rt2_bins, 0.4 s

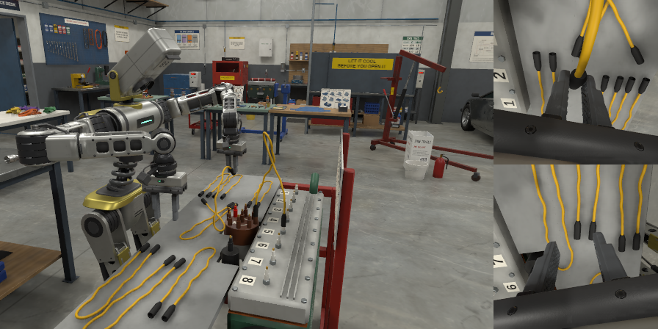R 380 -360 197, 0 0 -100, -99 -11 0, 41. L 409 139 183, 2 13 -99, -99 14 0, 16. Base. Camera 830 -1159 610, -26 92 -28, 96 27 2

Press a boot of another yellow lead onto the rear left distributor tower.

0 128 128 128 128 128 128 160 190 122 127 75 136 116 255 128 128 128
